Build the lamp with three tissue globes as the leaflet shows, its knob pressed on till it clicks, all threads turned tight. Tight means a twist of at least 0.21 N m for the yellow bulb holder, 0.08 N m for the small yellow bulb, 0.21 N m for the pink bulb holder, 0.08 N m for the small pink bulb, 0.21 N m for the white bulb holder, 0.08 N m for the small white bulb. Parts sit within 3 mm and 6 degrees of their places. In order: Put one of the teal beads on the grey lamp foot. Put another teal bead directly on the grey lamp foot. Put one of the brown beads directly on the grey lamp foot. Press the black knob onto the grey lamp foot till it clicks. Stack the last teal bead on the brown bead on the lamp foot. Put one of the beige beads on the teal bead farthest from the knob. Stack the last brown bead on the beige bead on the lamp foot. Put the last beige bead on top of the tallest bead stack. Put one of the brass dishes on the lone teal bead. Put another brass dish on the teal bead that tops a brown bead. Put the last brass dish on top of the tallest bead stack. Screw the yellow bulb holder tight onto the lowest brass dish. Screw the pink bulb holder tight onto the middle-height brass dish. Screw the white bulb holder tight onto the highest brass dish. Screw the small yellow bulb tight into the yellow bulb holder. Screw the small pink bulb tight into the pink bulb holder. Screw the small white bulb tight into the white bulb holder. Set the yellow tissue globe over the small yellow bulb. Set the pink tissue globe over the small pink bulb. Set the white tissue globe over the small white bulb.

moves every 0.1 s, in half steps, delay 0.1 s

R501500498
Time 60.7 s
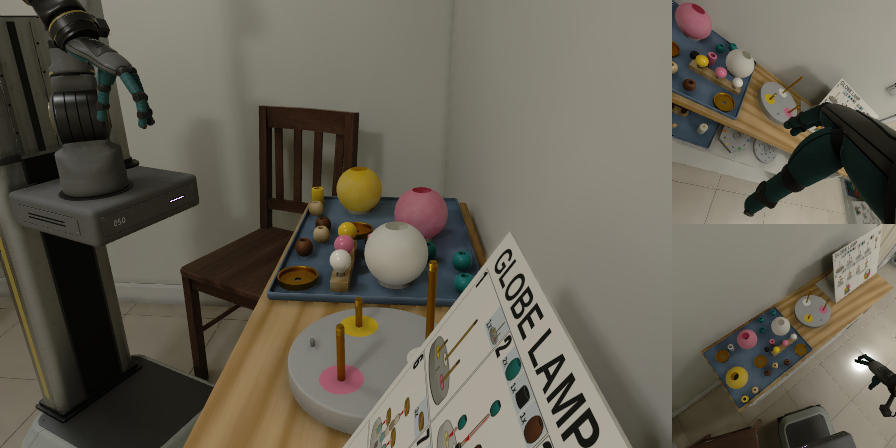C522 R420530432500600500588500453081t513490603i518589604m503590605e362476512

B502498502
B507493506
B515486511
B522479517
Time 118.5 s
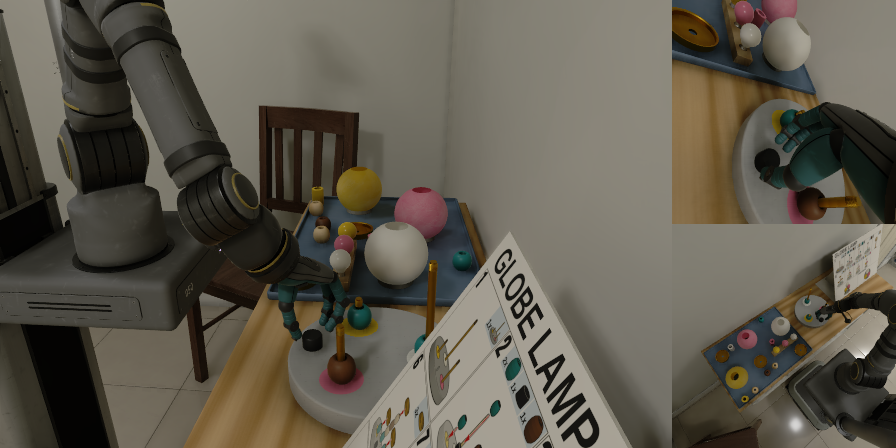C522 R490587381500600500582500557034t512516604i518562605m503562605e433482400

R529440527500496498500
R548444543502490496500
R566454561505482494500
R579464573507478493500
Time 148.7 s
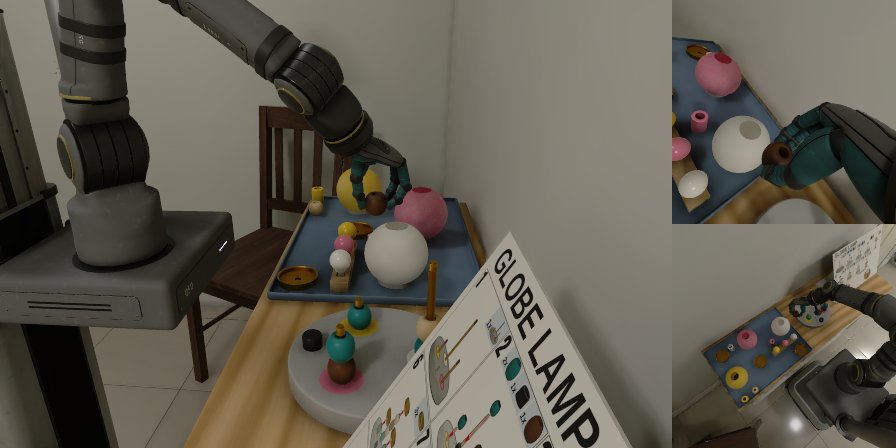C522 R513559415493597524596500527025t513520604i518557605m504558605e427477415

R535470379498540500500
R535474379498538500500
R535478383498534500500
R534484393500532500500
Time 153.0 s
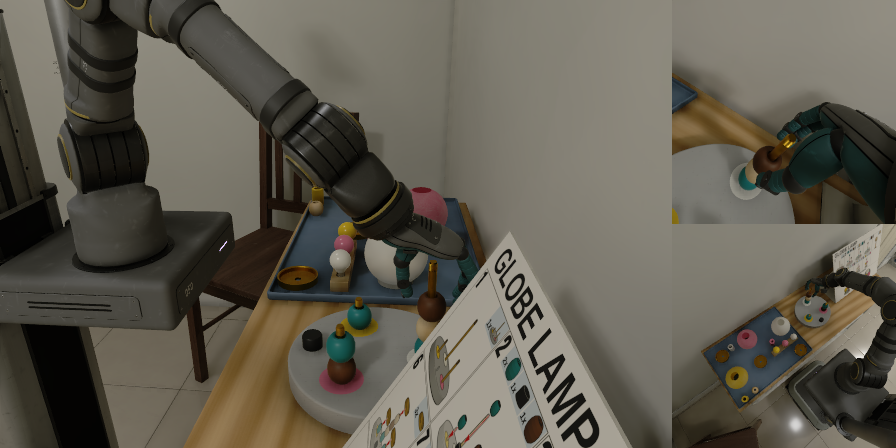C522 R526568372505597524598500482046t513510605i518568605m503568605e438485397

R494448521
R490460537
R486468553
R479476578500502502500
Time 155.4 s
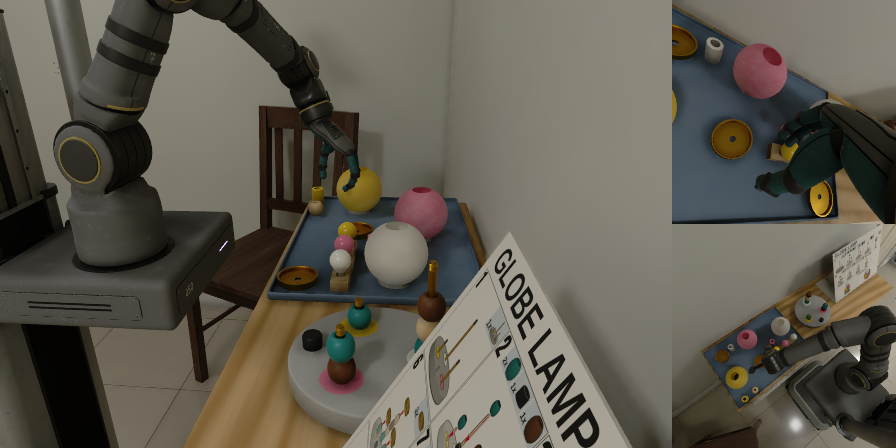C522 R495571484484598515579522443047t513509605i518569605m503569605e451486429

R465540615499510506500e560564581
R469540601
R473540586502502502500
R479542560
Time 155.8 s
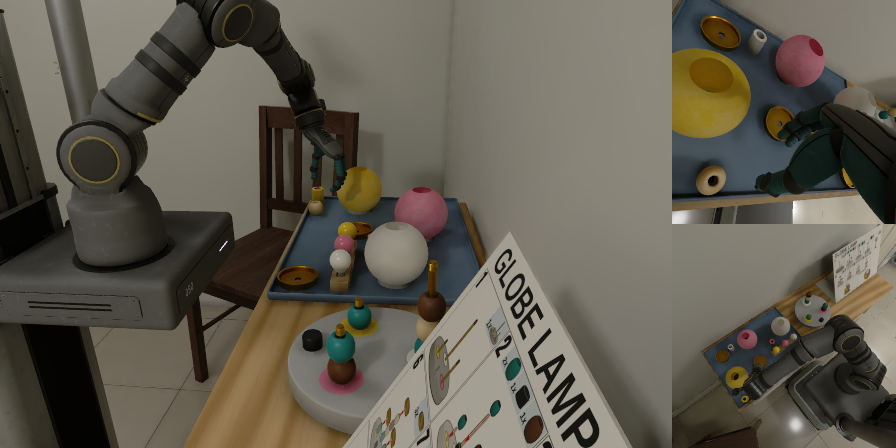C522 R489579504481597515575524438047t513509605i518569605m503569605e459497443

R484542538
R490530517
hold
hold
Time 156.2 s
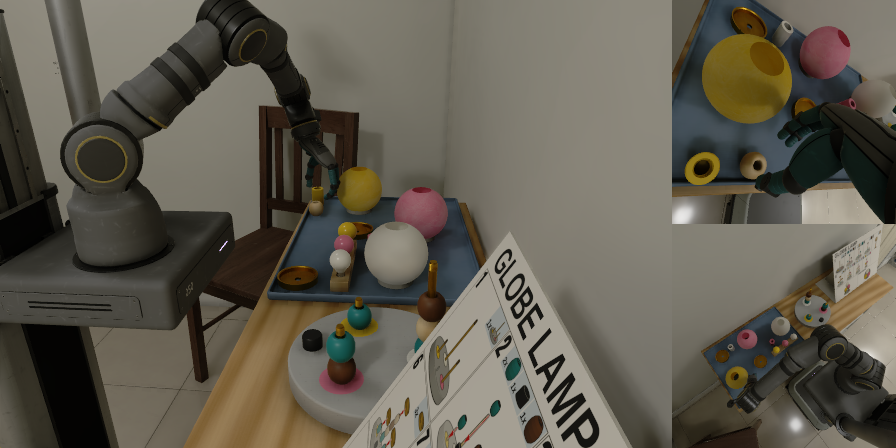C522 R486586511481597515575525438047t513509605i518569605m503569605e461501448

hold
hold
R498514502
R495532506
R491544507
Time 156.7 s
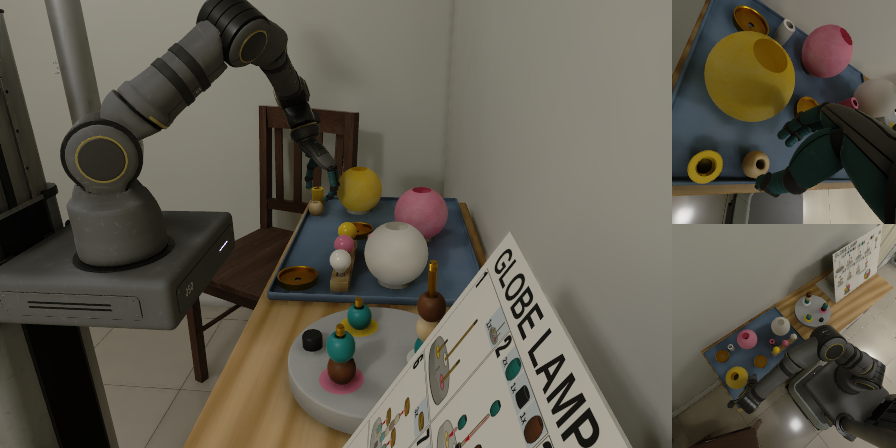C522 R486587511481597516575525438047t513509605i518569605m503569605e461502448

R491542505
R494536501
R494528501
hold
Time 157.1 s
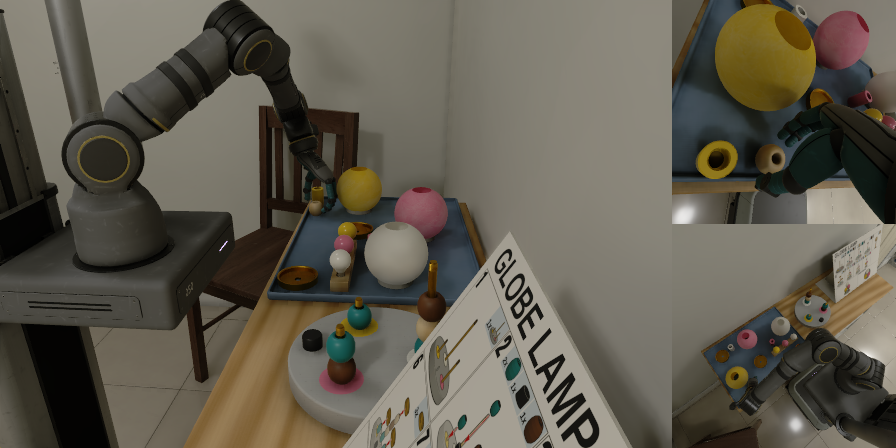C522 R485595513481597516575525439047t513509605i518569605m503569605e462505451

R500506500
hold
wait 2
Rt500503500i500497500m500497500
Rt500506500i500495500m500495500
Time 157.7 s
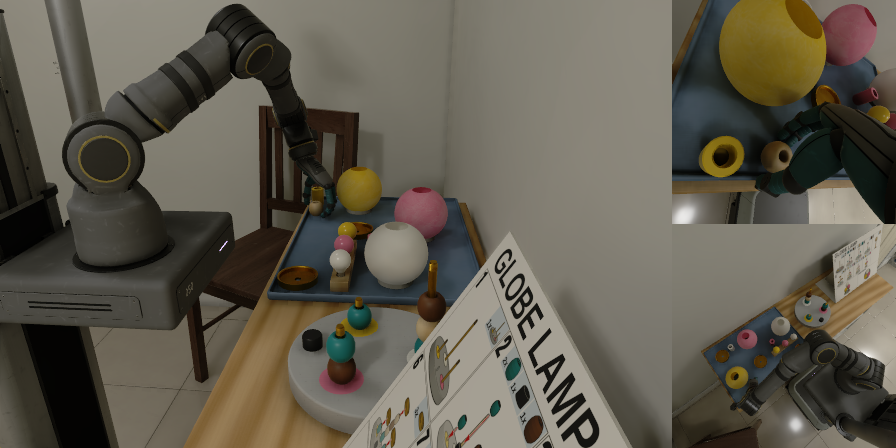C522 R485596513481597516575525439047t513509605i518569605m503569605e462506452

Ri500495500m500495500
Rt500504500i500495500m500495500
Rt500504500i500495500m500495500
Rt500505500i500495500m500495500
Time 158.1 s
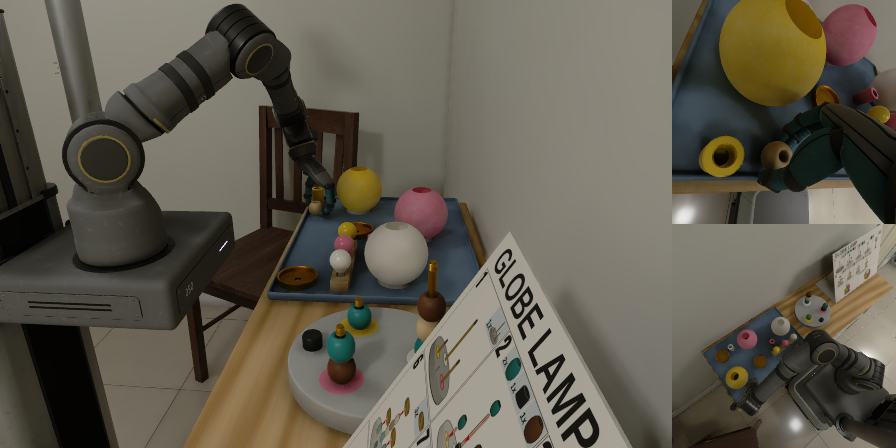C522 R485596513481597516575525439035t513515605i518563605m503563605e462506452

Rt500505500i500495500m500495500
Rt500506500i500494500m500494500
Rt500504499i500498499m500499499
Rt501511497i500495498m500498498
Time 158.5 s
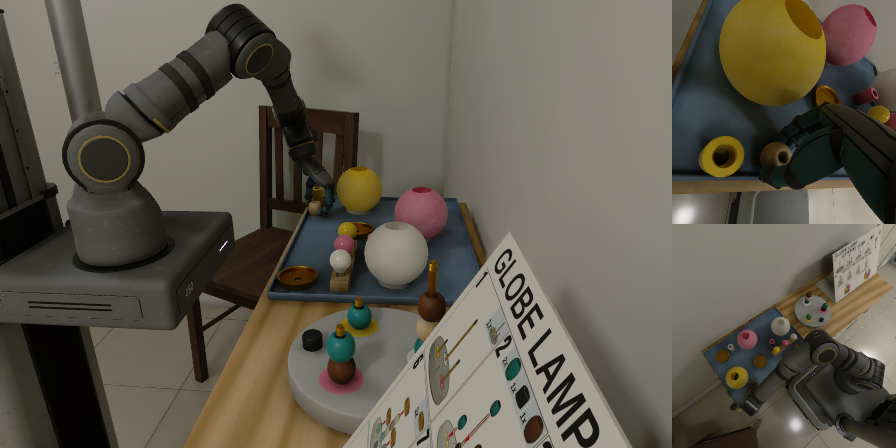C522 R485596513481597516575525439029t513517605i518558606m503558606e462506452

Rt501517495i499491497m500496498
Rt501518495i499489497m500494498
R500496498t501516496
R503484492
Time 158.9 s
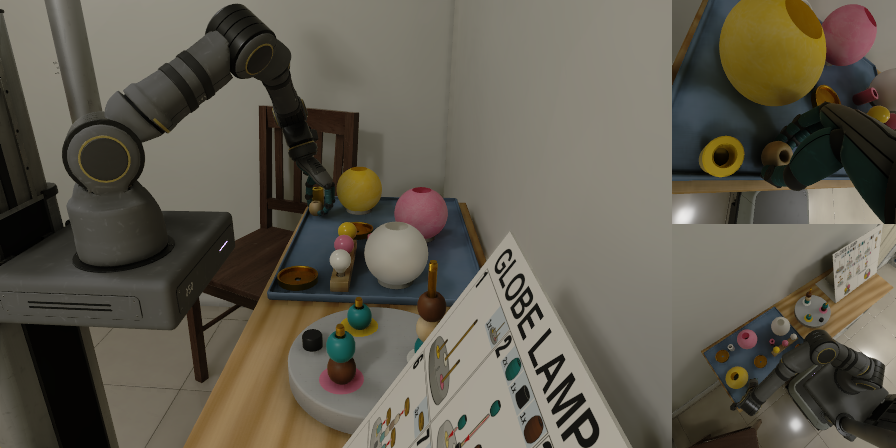C522 R485596513481597516575525439027t513519604i517559605m503559605e462506452

R508468485e500484480
R514460467e500476466
R519460452
R524458428
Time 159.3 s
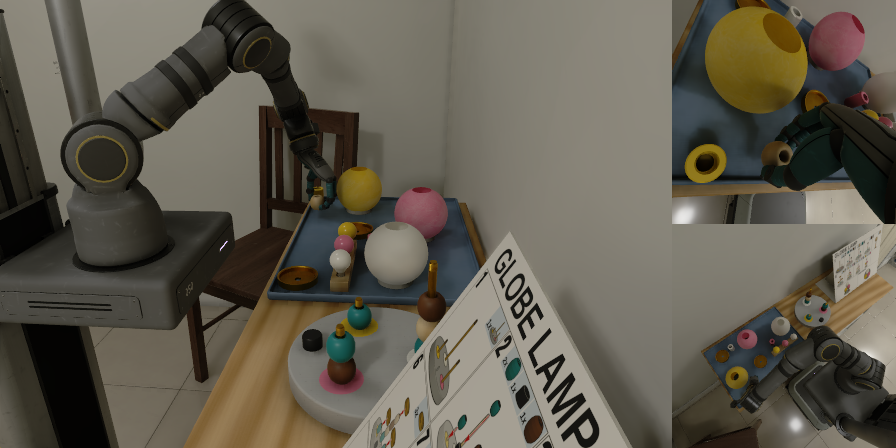C522 R487590508481597516575525439027t513519604i517559605m503559605e462502446

R528454409
R532452393
R535454385
R535456383e454450423
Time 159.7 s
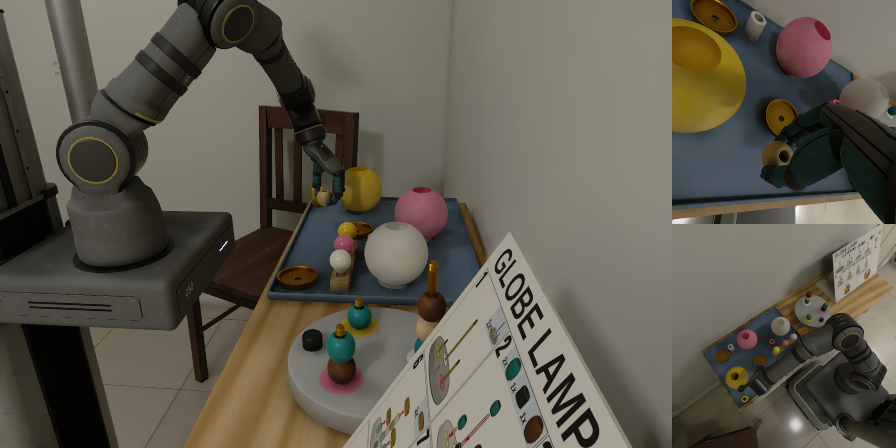C522 R492582491481597516575525439027t513519604i517559605m503559605e456491433

R535456381e448454428
R535458381e440458437
R535458381e435460451
R535460381498498500500e432466462
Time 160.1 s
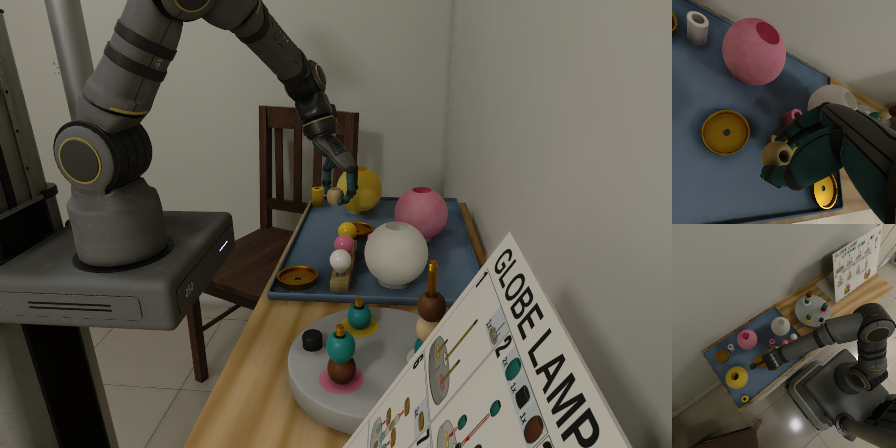C522 R498575470481597516575525439027t513519604i517559605m503558605e446483421

R535460379
R535462379
R535464379
R535464379
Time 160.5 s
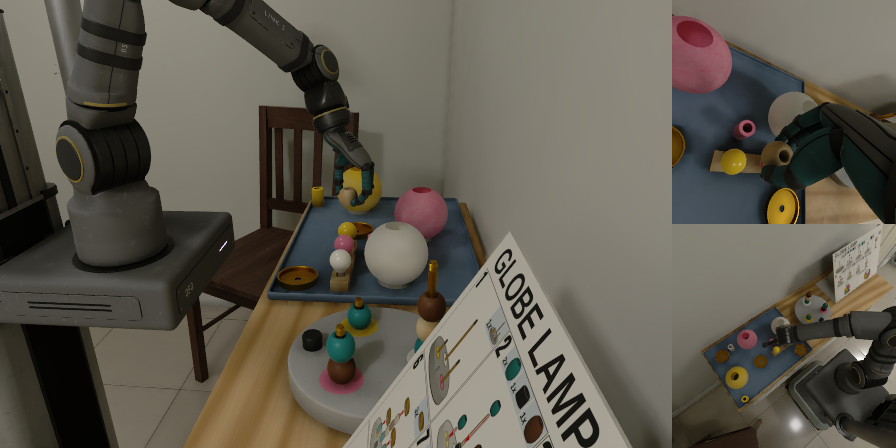C522 R504569451481597516576525439027t513519604i517559605m503558605e436479418

R535464379
R535464379
R535466379500498500500e490500479
R535468379
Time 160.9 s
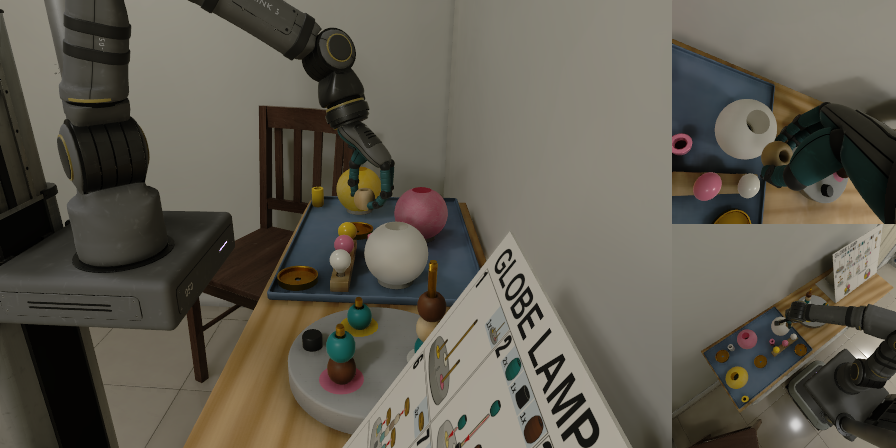C522 R510562430481597516576525439027t513519604i517559605m503558605e429477417

R534470377
R533470379
R534470377
R536472377
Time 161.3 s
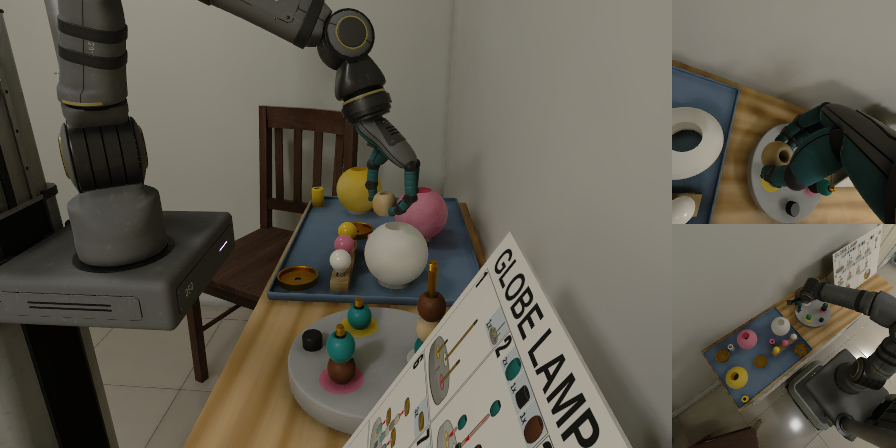C522 R516557408481597516576525440027t513519604i517559605m503558605e429478411

R536476377e521526434
R533480381
R532484389
R526490406
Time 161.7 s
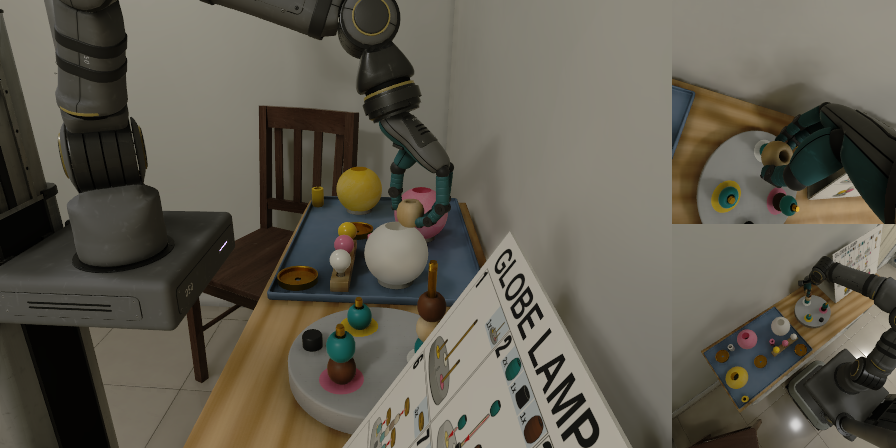C522 R523552384481597516576525440027t513519604i517559605m503558605e434484397

R522500428
R513516451498498500500
R509526471t500516496
R504524486
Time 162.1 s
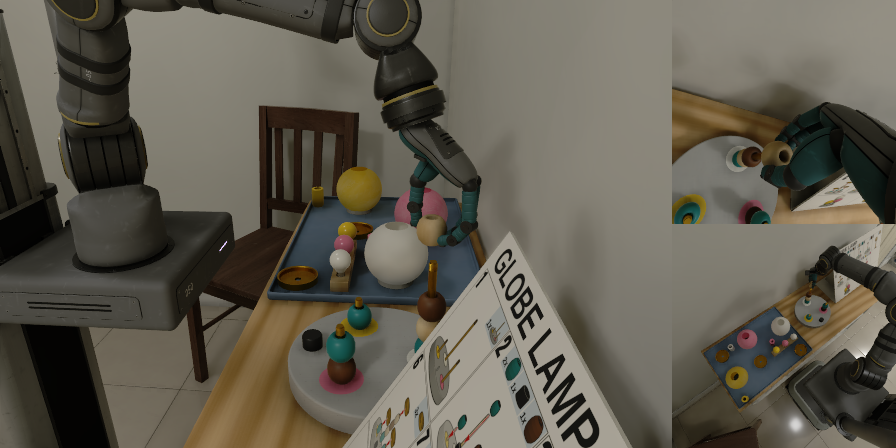C522 R526553374480597515576525440027t513519604i517559605m503558605e437487393

hold
hold
hold
Rt500511498i500492499m501496499
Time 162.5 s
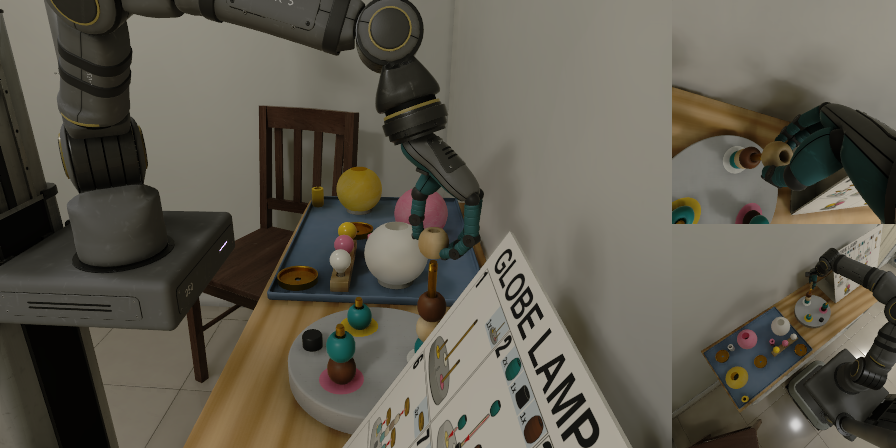C522 R526556373480597515577525441027t512519604i517559605m503559605e437488392

hold
R502504500i500492498
R502508500
R502512500
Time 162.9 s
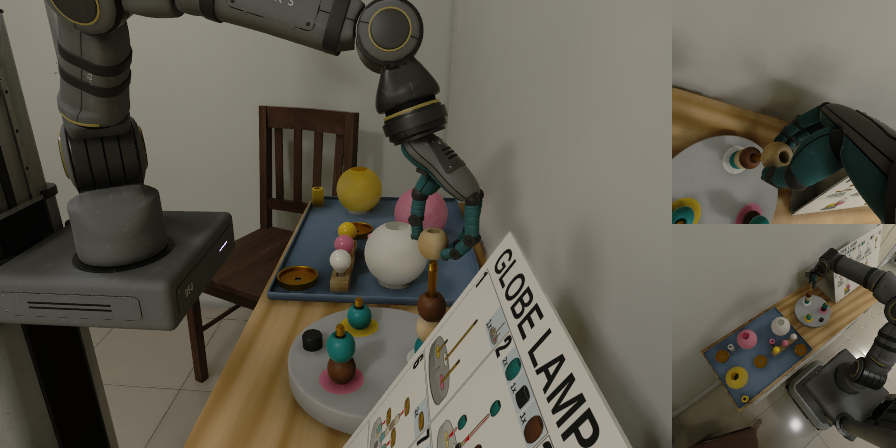C522 R526556373481597515577524441027t511518605i518558605m504559605e438488392

R502512500t502513497
R502512500
R500514500
R500520500t502513497m500495499
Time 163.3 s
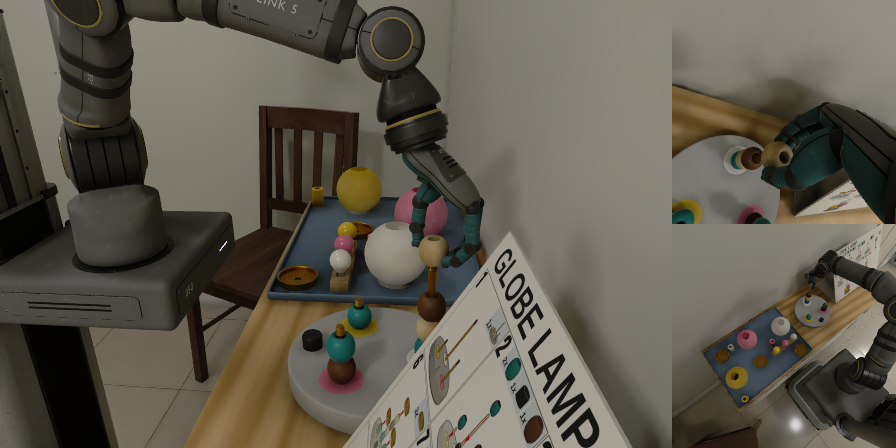C522 R526559373480597515577525441027t512519604i518558605m504559605e438489391

R500528500t502514497i499492498
R500536500
R500540500i500491498
R500538500t502515497i500491498m500495498e507512487
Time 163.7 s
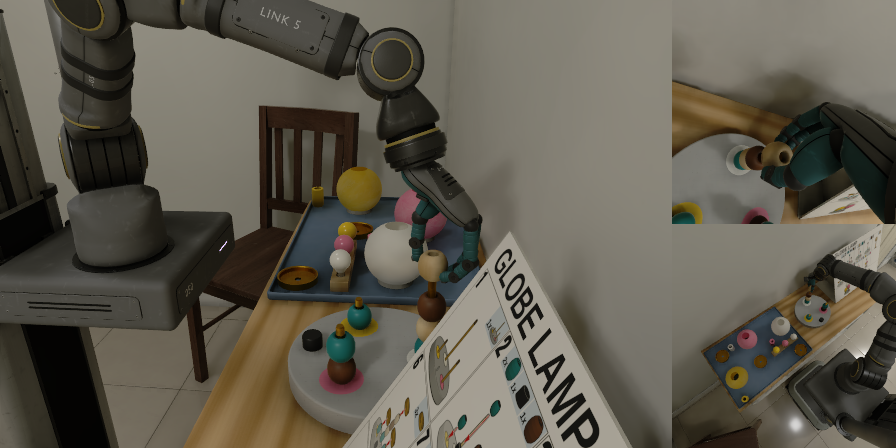C522 R526564373480597515577525441027t512519604i518558605m503558605e439490390

R500530500
R500518498t502515496
hold
Rt502516496i499490497
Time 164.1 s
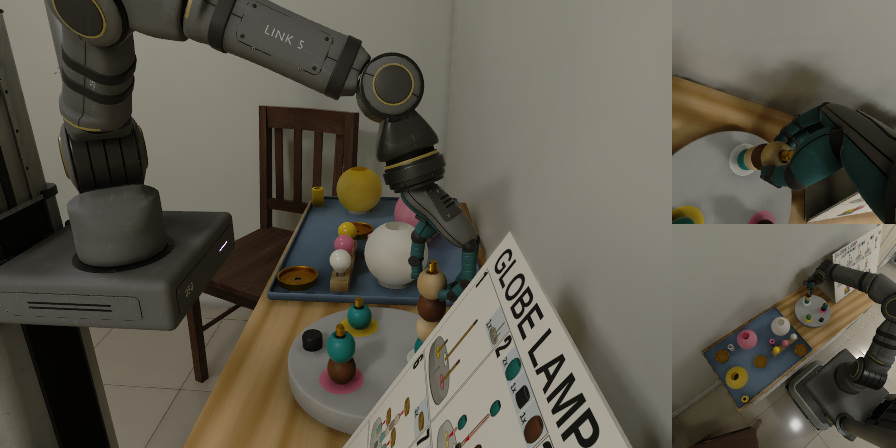C522 R526568373480597515577525441027t513519605i518558605m503558605e440491389

hold
hold
Rt501508498i500495499m500497499
Rt499500500i501500500m500500501
Rt500499500i500501500m500501500
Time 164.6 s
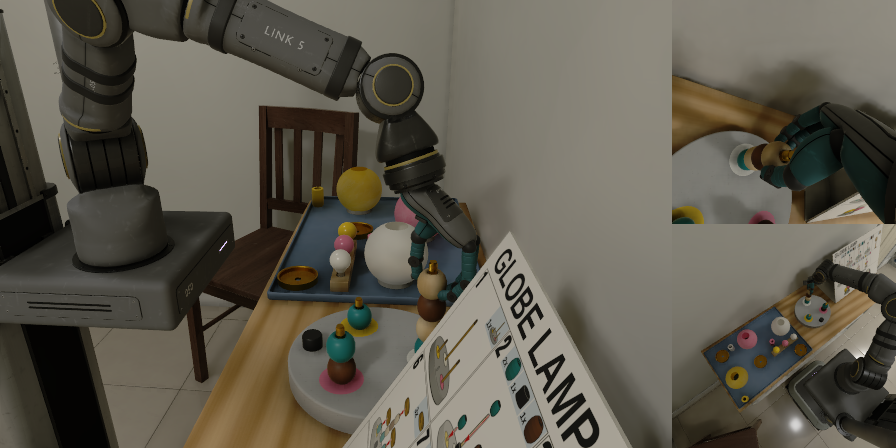C522 R526568373481597515577524441028t513518604i518559605m503558605e440491389

Rt500499500i500502500m500502500
Rt500499500i500502500m500503500
R502496500t500498500i500503500m500503500
R504480496t500492500i500508500m500508500
R509460495t500487500i500513500m500513500
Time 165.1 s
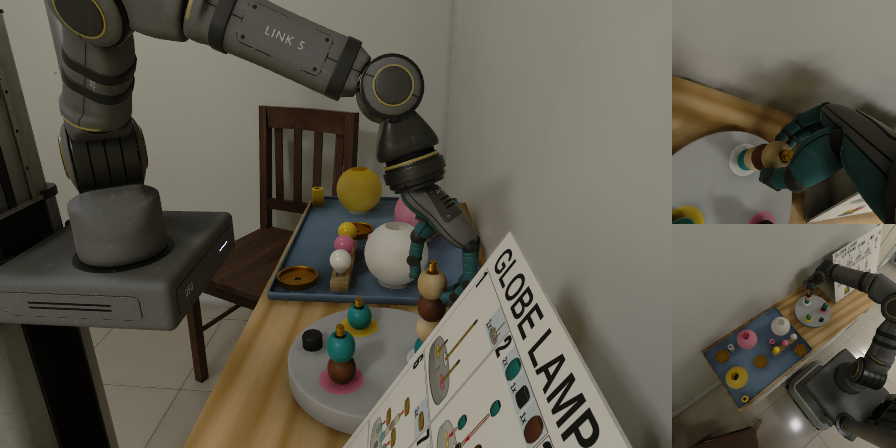C522 R526568373480597515577525441034t513515605i518562605m503562605e440491389

R506448497500502500500t500484500i500517500m500517500
R504446504t500483500i500518500m500518500
R500448518500504498500t500487499m500514500
R497450532498504498500i500507499
